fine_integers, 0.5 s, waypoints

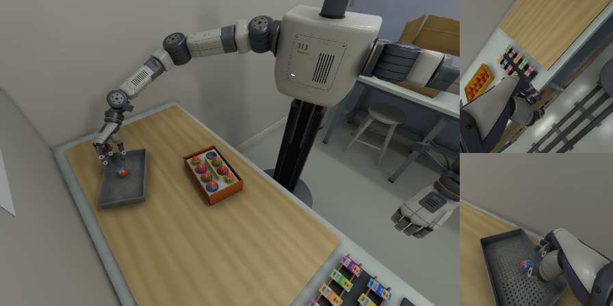R 644 -508 86, 21 43 -88, 98 -13 17, 25, tips 15 19 125, 15 75 125, 6 43 74, -10 41 66, -22 39 60. L 392 399 138, -27 16 -95, -82 48 31, 18, tips 15 -30 124, 21 -63 126, 4 -63 125, -13 -64 122, -28 -66 109. Base. Camera 897 130 688, -61 -35 -71, -52 86 2
64400,-50830,8624,-21323,-19396,-6870,2497,1494,1914,12473,1474,7475,12526,614,4349,7414,-977,4054,6589,-2160,3906,5973,39167,39925,13828,14729,-25624,-4133,1799,1489,-3025,12408,2084,-6348,12555,403,-6298,12505,-1274,-6425,12183,-2769,-6568,10943,0,0,0

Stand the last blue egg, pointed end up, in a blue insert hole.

64574,-50646,4896,-21345,-19407,-6881,2497,1478,1875,12426,1466,7429,12521,632,4376,7419,-983,4019,6580,-2121,3925,5929,39157,39914,13843,14728,-25627,-4134,1810,1487,-3034,12407,2085,-6336,12552,404,-6246,12464,-1282,-6392,12148,-2766,-6574,10941,10,16,-1
